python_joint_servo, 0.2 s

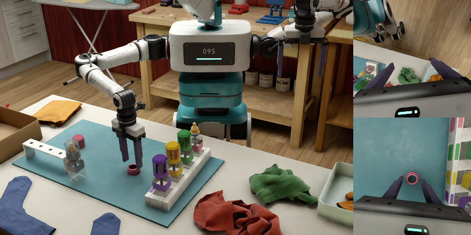R joints 90 51 -96 97 -91 84 -99, 479 -271 57, -1 0 -100, 58 82 0, 64. L joints 6 120 28 118 -47 101 -141, 288 333 331, 0 0 -100, 0 100 0, 128. Torso joints 327. Base. Camera 1699 81 916, -87 -13 -48, -12 99 -5
right.servo_j([1.565, 0.899, -1.675, 1.699, -1.583, 1.467, -1.725])
right.gripper.move(0.064)
left.servo_j([0.101, 2.102, 0.484, 2.058, -0.813, 1.767, -2.468])
left.gripper.move(0.128)
torso.move(0.327)
base.move(0.000, 0.000, 0.000)

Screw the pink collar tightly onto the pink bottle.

right.servo_j([1.530, 0.893, -1.686, 1.690, -1.610, 1.430, -1.724])
